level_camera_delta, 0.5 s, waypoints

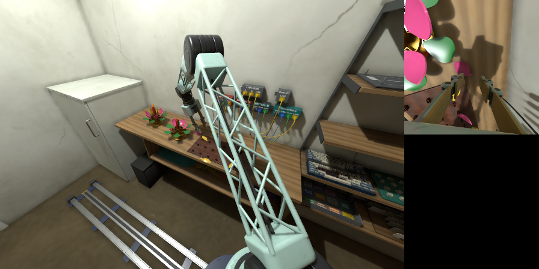R -3 623 930, 37 93 1, 71 -29 65, 52. Base. Head -20 37. Camera 682, 0 60 80, 100 0 0

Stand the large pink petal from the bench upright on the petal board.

R491495500525579515501 B500500500
